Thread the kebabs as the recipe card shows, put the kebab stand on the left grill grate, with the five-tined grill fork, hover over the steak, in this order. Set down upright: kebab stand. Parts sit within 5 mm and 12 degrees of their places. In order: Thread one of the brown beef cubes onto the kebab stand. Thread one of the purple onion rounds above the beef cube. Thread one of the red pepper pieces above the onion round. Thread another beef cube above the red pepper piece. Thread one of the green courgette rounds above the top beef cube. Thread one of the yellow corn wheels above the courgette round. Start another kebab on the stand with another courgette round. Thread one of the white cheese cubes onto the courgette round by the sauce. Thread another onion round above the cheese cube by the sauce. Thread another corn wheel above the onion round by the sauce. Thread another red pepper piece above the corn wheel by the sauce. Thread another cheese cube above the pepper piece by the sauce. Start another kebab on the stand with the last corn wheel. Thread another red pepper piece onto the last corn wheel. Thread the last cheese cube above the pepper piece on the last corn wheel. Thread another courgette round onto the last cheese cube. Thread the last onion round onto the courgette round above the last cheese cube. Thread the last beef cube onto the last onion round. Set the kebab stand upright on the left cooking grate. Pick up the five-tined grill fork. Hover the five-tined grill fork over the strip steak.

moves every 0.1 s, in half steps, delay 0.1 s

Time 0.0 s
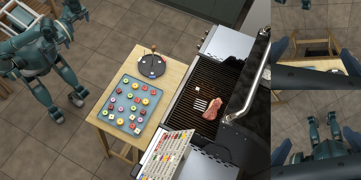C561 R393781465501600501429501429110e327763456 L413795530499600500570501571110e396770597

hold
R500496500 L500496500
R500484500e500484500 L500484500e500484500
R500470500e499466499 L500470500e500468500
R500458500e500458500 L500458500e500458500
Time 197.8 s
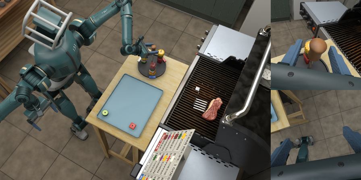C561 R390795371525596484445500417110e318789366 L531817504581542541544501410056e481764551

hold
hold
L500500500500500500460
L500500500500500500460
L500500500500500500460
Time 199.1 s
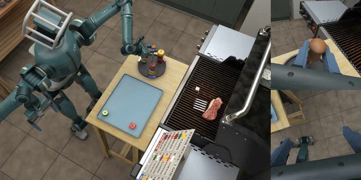C561 R391795371524596484445500417110e318789366 L531816504580543541544502410027e480764551

L496442496
L491442495
L494460497
hold
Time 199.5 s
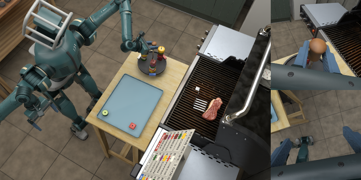C561 R390795371525596484445500417110e318789366 L531807504581543541544502410027e478761553

hold
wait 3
L494488497
L491486497
hold
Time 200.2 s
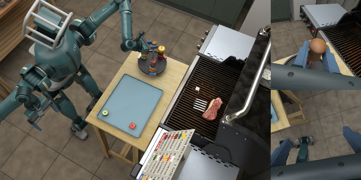C561 R390795371524596484445500417110e318789366 L531807504581543541544502410027e478761553

hold
hold
L496488499501500496500
B500503494
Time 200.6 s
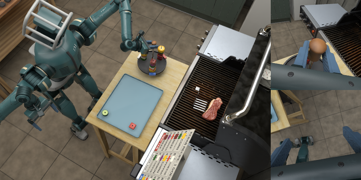C561 R390795371524596484445500417110e318789366 L531806503581542541544502410027e478761553

B501509483
B504517470
B506523458
B507528449
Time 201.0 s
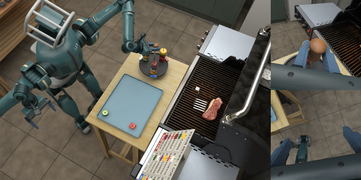C561 R384795376523596481436500423110e313789376 L538806493585542532535502406027e488761548

B507530444
B507531443
L494490497501500499500 B507530445
L496490499 B506527451
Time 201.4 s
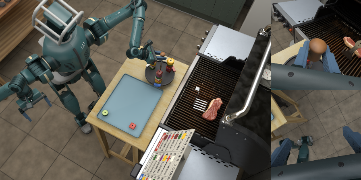C561 R375795385519596477424500435110e305789398 L546807474589542517518502402027e507761537

B505522460
B504514472
B502507486
hold
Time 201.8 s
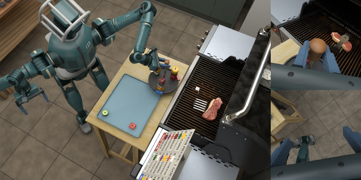C561 R372795389517596476420500440110e302789410 L549807465590542511511501401027e516761530

hold
hold
hold
L496490501
L501488501
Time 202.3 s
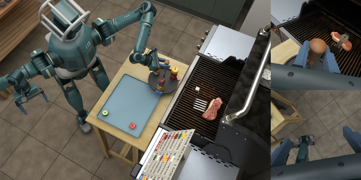C561 R372795389517596476420500440110e302789409 L549807466590542511512502401027e516761530

L511486503501502499500
L524482504501504499500e510518521
L535480506500506497500e518532531
L547478509499508496500e519542538
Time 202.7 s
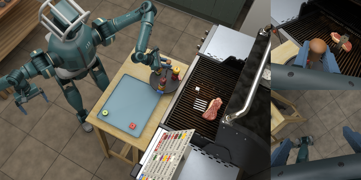C561 R372795389517596476420500440110e302789409 L554806466590543510509503400027e519765534

L560476510499508496500e519550541
L574478510499510496500e516552544
L585482512499514496500e514554544
L589486514499514496500e508544541
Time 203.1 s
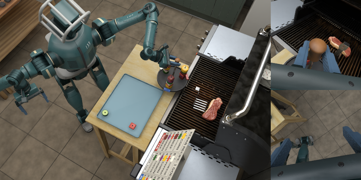C561 R372795389517596476420500440110e303789409 L569804468590543502501502400027e523777544

L588490512499514496500e505536530
L588494510499514496500e503534523
L588496510499514496500e503526514
L586500508500514497500e503518506
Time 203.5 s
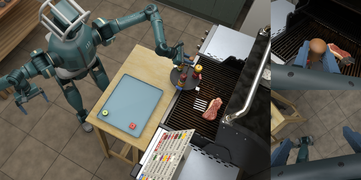C561 R372795389517596476420500440110e302789409 L593807471590543491489502401027e524785549

L585500507499514496500e503508497
L584504505499514496500e504504490
L584506505499512496500e508502477
L582510507500510497500e511500466
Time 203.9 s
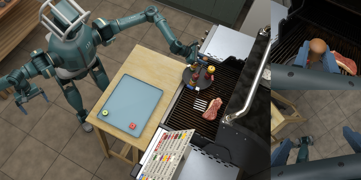C561 R372795389517596476420500440110e302789409 L612811473589543483481502402027e525787547

L578508506499510496500e512506462
L567506503500508494500e513518460
L555504500499506496500e512514456
L544504498
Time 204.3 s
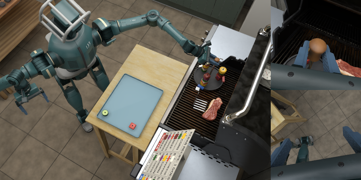C561 R372795389517596476420500440110e303789409 L632819476588543478475503403027e527790539

L531498497499504496500
L517496494
L508496494
L500494492
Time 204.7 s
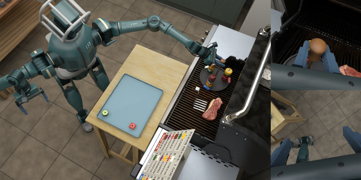C561 R372795389517596476420500440110e303789409 L638822476588543477473503404027e528793533

L494492494499502499500
L493494496499502499500
L494494497
hold
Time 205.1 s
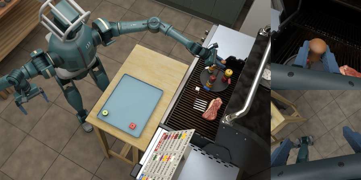C561 R372795389517596476420500440110e303789409 L638823476587542476472502404027e528793532

hold
L494488500
hold
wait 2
L493488502
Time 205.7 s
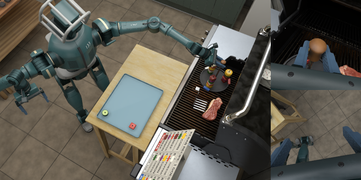C561 R372795389517596476420500440110e303789409 L638823476587542476472502404027e528793532

hold
hold
hold
L497494500500500500529
hold
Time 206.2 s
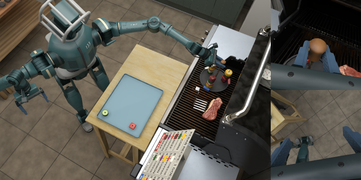C561 R372795389518596476420500440110e303789409 L638822475587542475472501404033e528793532

hold
L500510503
hold
hold
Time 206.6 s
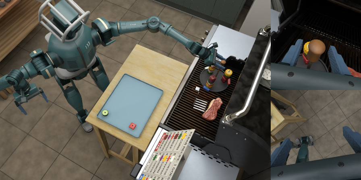C561 R371795389518596476420500440110e303789409 L638822476587542475472502404056e528793532

L496500501
L486498503
L472494506
L455482509
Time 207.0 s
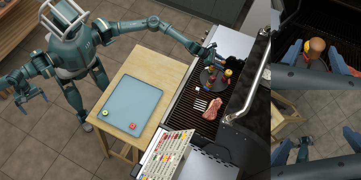C561 R371795389518596476420500440110e303789409 L633821476587542476472502404056e528792537

L439478511
L424486496500504500500
L412500476500506500500
L410510461500506500500
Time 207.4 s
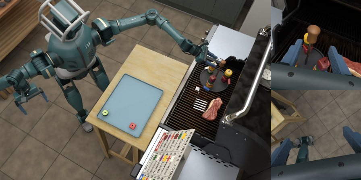C561 R371795389518596476420500440110e303789409 L616819475587542473470502405056e525793550

L414518448500506500500
L420524442500506500500e501498496
L422526436501506501500e505492480
L429524432501506501500e508490469
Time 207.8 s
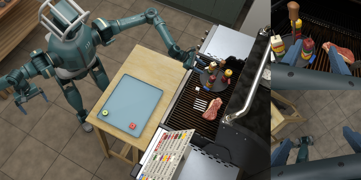C561 R371795389518596476420500440110e303789409 L600823464586542470466502406056e525793550

L433524428e510492457
L443524423499504501500e512492445
L455524420499504501500e510488435
L473522424500504500500
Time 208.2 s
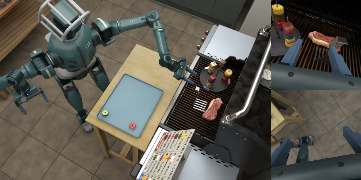C561 R371795389518596476420500440110e303789409 L587829448585542467463501407056e527791539

L492516434
L506510450
L512506470
L508502489
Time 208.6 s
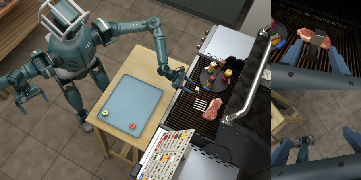C561 R371795389518596476420500440110e303789409 L587832436584542467462502407056e528791527

L503500497
hold
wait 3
L501500501
L504502501
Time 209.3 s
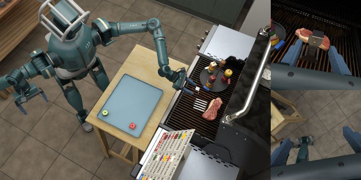C561 R371795389518596476420500440110e303789409 L587831436584542466462502407056e528791527

hold
hold
hold
L515508493
L532516487
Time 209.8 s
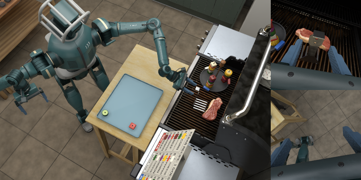C561 R371795389518595476420500440110e303789409 L589832435584542466462502407056e528791526

L541522484
L539520485
L531516488
L522510491
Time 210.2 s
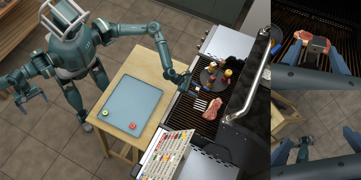C561 R371795389518596476420500440110e303789409 L597837432584542466462502407056e528794520

L511506497
hold
hold
L500500500500500500460
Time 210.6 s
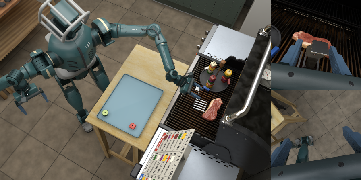C561 R371795389518596476420500440110e303789409 L599837431584542466462502407056e528795519

L500500500500500500460
L500500500500502500460
L500500500500500500460
L500498500500500500463e499492499
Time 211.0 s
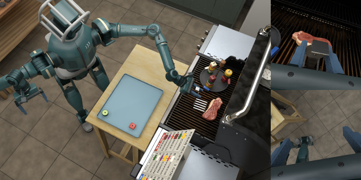C561 R371795389518596476420500440110e303789409 L599837431584542466462502408036e528795519

hold
hold
L500492500
L501482499
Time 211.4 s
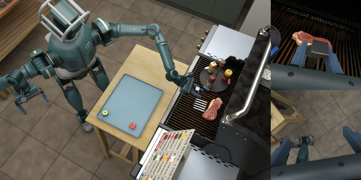C561 R371795389518596476420500440110e303789409 L599837431584542466462502408035e527794519

L501466499
L503454497
L508444497
L515438493
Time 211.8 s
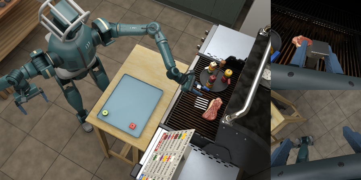C561 R371795389518596476420500440110e303789409 L600826431584542466462502408035e527791519

L529430484
L542434477
L549456472
L546486475
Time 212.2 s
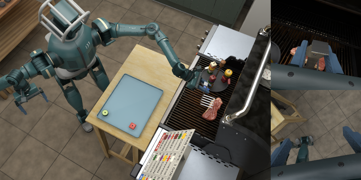C561 R371795389518596476420500440110e303789409 L608815426584542466462502408035e525788510

L535510484
L520522491
L510526496
L506520497
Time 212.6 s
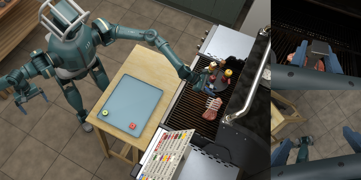C561 R371795389518596476420500440110e303789409 L613818423584542466462502408035e523791503

L501514499
L500510500
hold
hold
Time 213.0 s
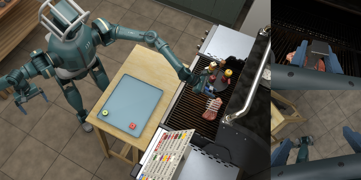C561 R371795389518596476420500440110e303789409 L614821423584542466462502408035e523793503

hold
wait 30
L499488501e499488501
L494476503
L482466507
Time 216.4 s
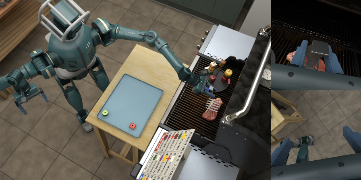C561 R371795389518596476420500440110e303789409 L614819423584542466462502408035e523790503

L472470515
L457496525
L445530531
L451558525
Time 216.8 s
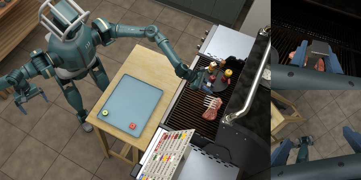C561 R371795389518596476420500440110e303789409 L604818428584542466462502408035e526787515

L466572518
L480572509e504518510
L490558504
L493540502
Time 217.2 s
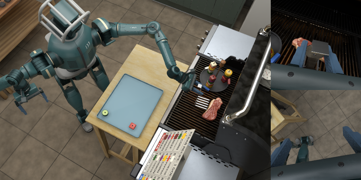C561 R371795389518596476420500440110e303789409 L599831431584542466462502408035e527791519

L497528503
L499518501
L500510500
hold
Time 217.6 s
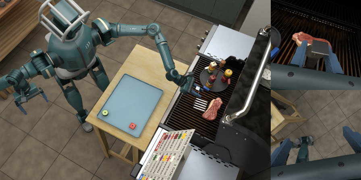C561 R371795389518596476420500440110e303789409 L599837431584542466462502408035e527794519

hold
hold
L500500500500500500526
hold
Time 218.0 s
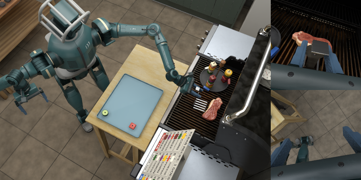C561 R371795389518596476420500440110e303789409 L599837431584542466462502408046e527794519

hold
hold
hold
hold
